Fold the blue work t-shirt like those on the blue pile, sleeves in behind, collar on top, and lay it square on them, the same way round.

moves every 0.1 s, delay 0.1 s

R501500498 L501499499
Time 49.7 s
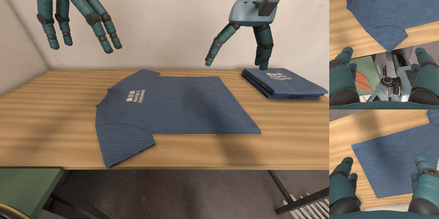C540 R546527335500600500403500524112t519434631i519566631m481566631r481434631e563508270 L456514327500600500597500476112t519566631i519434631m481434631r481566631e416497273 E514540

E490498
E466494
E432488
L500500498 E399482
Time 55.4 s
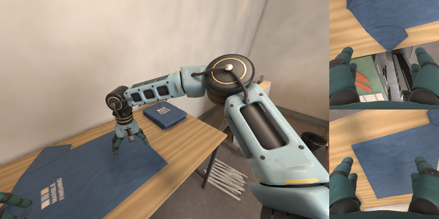C532 R465600338500600500412500453112t519434631i519566631m481566631r481434631e536524318 L403587272500600500588500547112t519566631i519434631m481434631r481566631e387523197 E472532

R502498500
Re498495502 Le498494503
hold
L502498499
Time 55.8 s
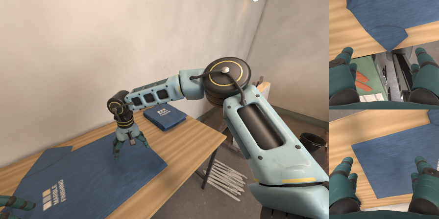C532 R465603339500600500412500453112t519434631i519566631m481566631r481434631e535525319 L403591272500600500588500547112t519566631i519434631m481434631r481566631e386524198 E472532

R501499499
hold
hold
B501500501
B507501505
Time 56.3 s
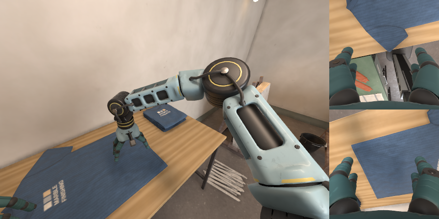C532 R465604339500600500412500453112t519434631i519566631m481566631r481434631e535525319 L403591272500600500588500547112t519566631i519434631m481434631r481566631e386525198 E472532

L501499500 B517501511
B528502518
B537503525
B545505530
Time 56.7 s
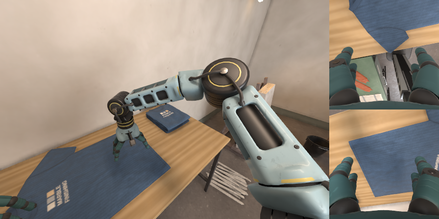C532 R464604339500600500412500453112t519434631i519566631m481566631r481434631e533526321 L402591273500600500588500547112t519566631i519434631m481434631r481566631e385525200 E472532

B551505534
B554505535
B553505536
B551506534
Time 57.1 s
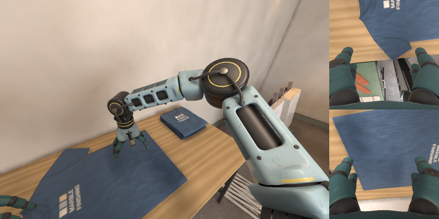C532 R464604339500600500412500453112t519434631i519566631m481566631r481434631e535525319 L403592272500600500588500547112t519566631i519434631m481434631r481566631e386524198 E472532

B547505532
B540504527
B531503521
B521502514
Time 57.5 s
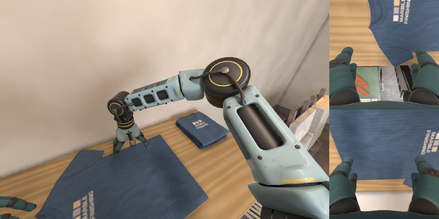C532 R465604338500600500412500453112t519434631i519566631m481566631r481434631e536525318 L403592271500600500588500547112t519566631i519434631m481434631r481566631e386525197 E472532

B511501507
hold
hold
hold
